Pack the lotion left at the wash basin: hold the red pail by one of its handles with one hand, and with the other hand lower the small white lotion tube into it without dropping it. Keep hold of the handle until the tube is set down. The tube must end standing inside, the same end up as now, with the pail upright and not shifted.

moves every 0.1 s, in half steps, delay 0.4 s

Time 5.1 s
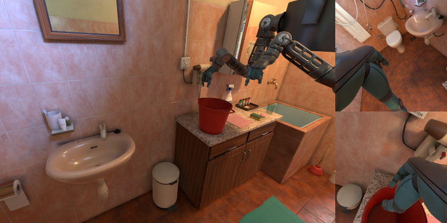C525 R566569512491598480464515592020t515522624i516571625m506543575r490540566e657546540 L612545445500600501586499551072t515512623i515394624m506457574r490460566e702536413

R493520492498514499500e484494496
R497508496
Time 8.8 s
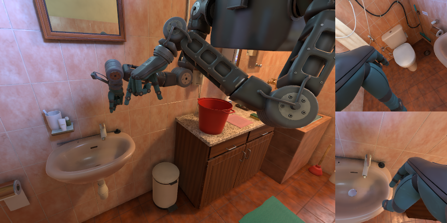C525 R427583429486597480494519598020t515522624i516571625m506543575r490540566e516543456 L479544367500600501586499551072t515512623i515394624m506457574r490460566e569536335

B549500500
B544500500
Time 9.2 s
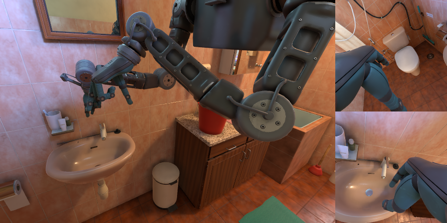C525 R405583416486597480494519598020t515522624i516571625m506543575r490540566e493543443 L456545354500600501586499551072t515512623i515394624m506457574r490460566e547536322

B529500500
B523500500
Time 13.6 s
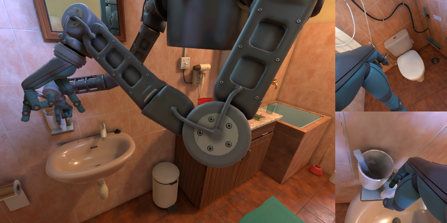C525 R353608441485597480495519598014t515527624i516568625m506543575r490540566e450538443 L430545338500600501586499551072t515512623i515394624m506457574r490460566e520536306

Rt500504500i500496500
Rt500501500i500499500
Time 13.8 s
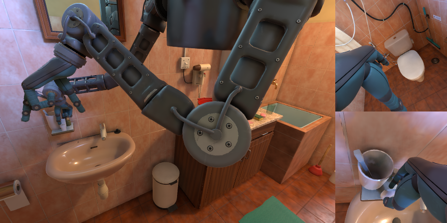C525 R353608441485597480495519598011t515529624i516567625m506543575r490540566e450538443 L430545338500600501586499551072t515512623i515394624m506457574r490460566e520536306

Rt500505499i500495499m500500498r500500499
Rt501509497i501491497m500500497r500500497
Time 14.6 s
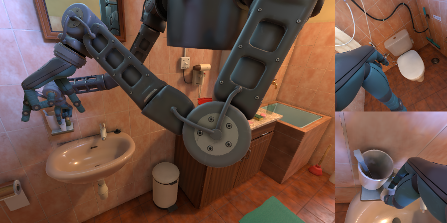C525 R353608441485597480495519598005t516533624i516563625m506543572r490540564e450538443 L430545338500600501586499551072t515512623i515394624m506457574r490460566e520536306

R503482495t500508498i502491498m500500497r500501497 L500508504501506503500t500488502i500511502
R506466488500498500500i501492498m500500497 L502516510502514505500t500486501i500514501
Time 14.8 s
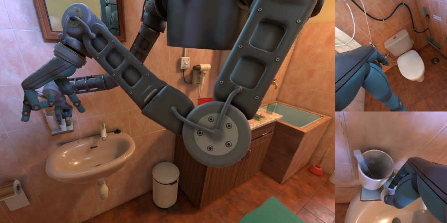C525 R353608441485597480495519598005t516533624i515563625m506544570r490540561e450538443 L430545338500600501586499551072t515512623i515394624m506457574r490460566e520536306

R522452480500494500500t499507498m500500497r500501498 L503524515503522508500t500488500i500513500
R542446472500488500500m500501498r500501499 L502530519502528510500t500490500i500511500
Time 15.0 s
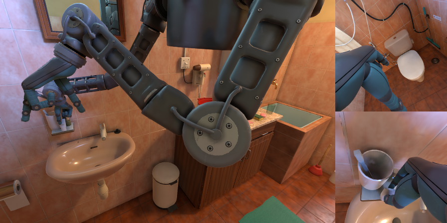C525 R353608441485597480495519598005t516533624i515563625m506544568r490540560e450538443 L430545338500600501586499551072t515512623i515394624m506457574r490460566e520536306

R565452466500482500500t499506498i501492498r500501499e564526524 L502536522503534511500t500488500i500512500
R583458462500478500500i501493498e570524543 L501538523503536511500t500488500i500512500
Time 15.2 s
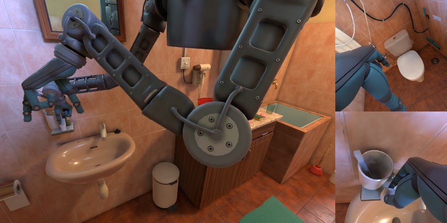C525 R353607441485597480495519598005t516533624i515563625m506544567r490541559e450538443 L429545338500600501587500550063t515506624i515401625m506457574r490460566e520536306

R591464459500474500500e570518552 L503538524503536513500t500490500i500512500
R591464459500474500500e569514545 L503540524504536513500t500491500i500512500
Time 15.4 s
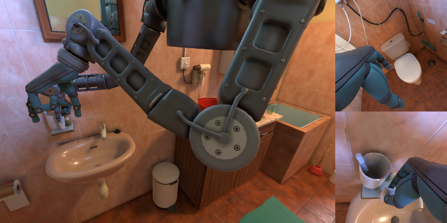C525 R356600438486597480491519598005t515533624i515563625m506544564r490542557e456541444 L430548340496600502591503540046t515496625i515412625m506457574r490460566e525537304

R591466459500474500500 L502540522504536513500t500491500i500505500
R591466459501474498500r500500501 L501538521504536513500t500491500i500506500
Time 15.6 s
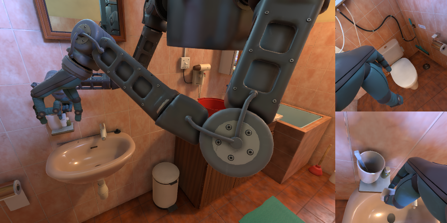C525 R361596435487597479486519597006t515533624i515563625m506544563r490542556e459542446 L430551342494600503595505532039t515491625i515417626m506457574r490460566e527537303

R590464461501474498500m500500501 L500538522504536513500t500498499i500505499
R588464460500474500500 L500538522503536513500t500496500i500503500
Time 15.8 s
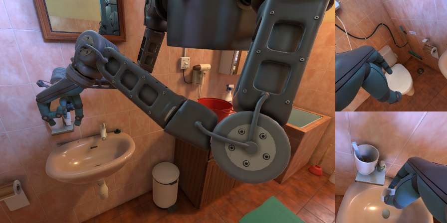C525 R371592430488597478478519596006t515533624i515563625m506545563r490542556e467544451 L430555345490599505598509519027t515483625i515425626m506457574r490460566e531537300

R586468461498476499500e551496528 L501540521503534513500t500496499i500504499
R577470465498478499500 L502540522505536512500t500498500i499500500
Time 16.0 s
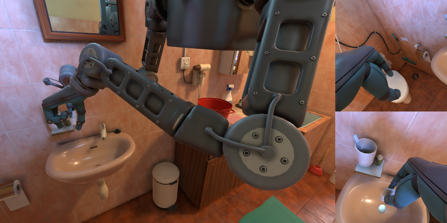C525 R381589425490597477468519593006t515533624i515563625m506545563r490542556e474546455 L430559348486599508599514506019t515478625i515431626m506457574r490460566e535537297

R561476473500482500500 L500538522505536512500
R545482478500486500500 L498536521503536513500
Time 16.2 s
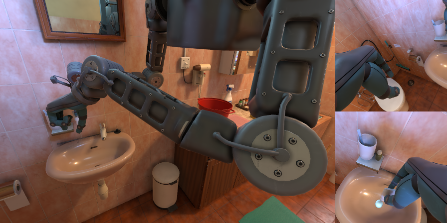C525 R393584420494597477457518589006t515533624i515563625m506545564r490542557e484546459 L430564351482598512598520490013t515474624i516435625m506457574r490460566e538535294

R523490490 L500538522503536513500
L501538521504536513500
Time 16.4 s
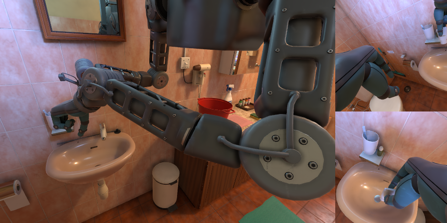C525 R400582417495597476452519585006t515533624i515563625m506545564r490542557e487546461 L430567353480597514595523481011t515472624i516435625m506457574r490460566e539535292

L499538520504536513500
L497536519503534511500
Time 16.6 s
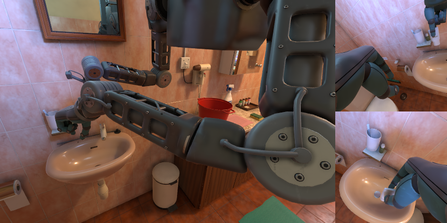C525 R407579414497597476446519582006t515533624i515563625m506545564r490542557e491545463 L430571356478596519591527469010t515472624i515435625m506457574r490460566e538533289

L497528514503526508500
L499520511501520507500
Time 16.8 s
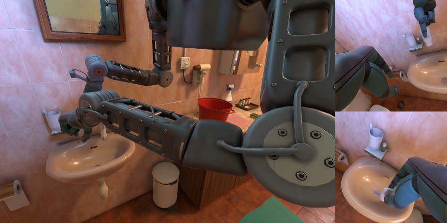C525 R410578412498597476443519580006t515533624i515563625m506545564r490542557e492545464 L430576359476594524583533454011t515472624i515435625m506457574r490460566e534528285

L500518509502516505500
L497516505500514504500e465474498
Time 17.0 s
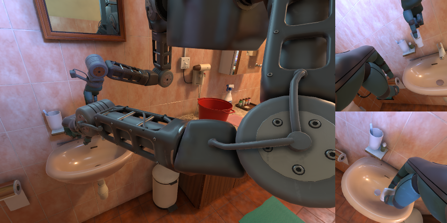C525 R410578412498597476443519580006t515533624i515563625m506545564r490542557e492545464 L430579361475593528576536447011t515472624i515435625m506457574r490460566e531526283

L496518507500514504500e500520518
L503526520502522505500e528562542
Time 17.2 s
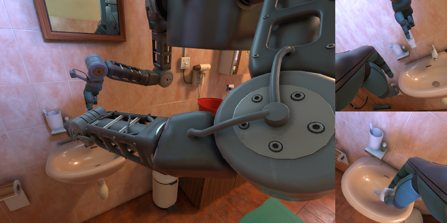C525 R410578412498597476443519580006t515533624i515563625m506545564r490542557e492545464 L429583363475592531569539439011t515472624i515435625m506457574r490460566e524520280

L502530522503528508500e529570553
R500500500 L502526517503526508500e516552547
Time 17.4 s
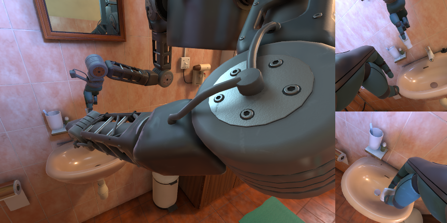C525 R410578412498597476443519580006t515533624i515563625m506545564r490542557e492545464 L429585364475591533563542435011t515472624i515435625m506457574r490460566e517513278

L500518509502518505500e504528531
L500508504501508503500e501512516
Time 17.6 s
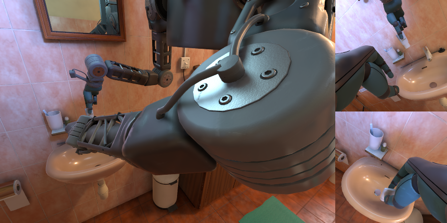C525 R410578412498597476443519580006t515533624i515563625m506545564r490542557e492545464 L429587365475590535559543431011t515472624i515435625m506457574r490460566e519519282

Le500504504
hold
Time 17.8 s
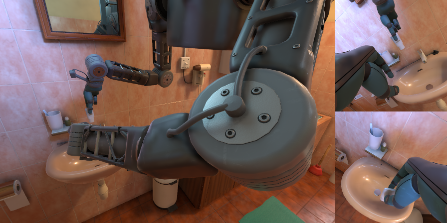C525 R410578412498597476443519580006t515533624i515563625m506545564r490542557e492545463 L429590368476589539550545426011t515472624i515435625m506457574r490460566e521525287

hold
B499500500
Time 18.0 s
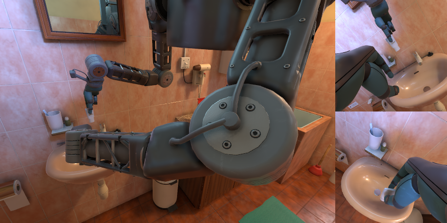C525 R410578412498597476443519580006t515533624i515563625m506545564r490542557e492545463 L430591368477589540546547424011t515472624i515435625m506457574r490460566e521526289

B496500500
B491500500
